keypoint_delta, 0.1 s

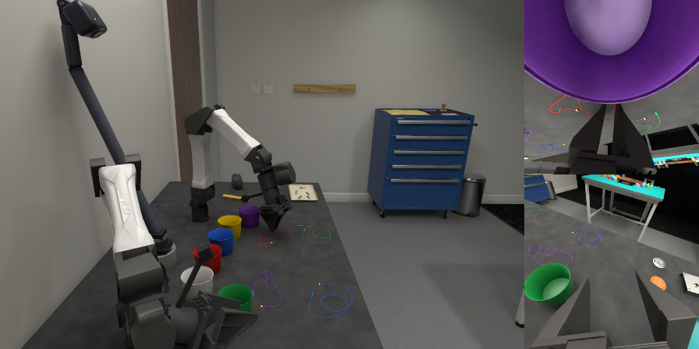R -36 440 532, 85 45 29, 45 -31 -84, 75. L 37 537 1072, 28 94 -17, 72 -10 68, 16. Camera 557, 0 31 95, 100 0 0

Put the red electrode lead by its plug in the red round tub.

R500500500 L505504498497501501497501501
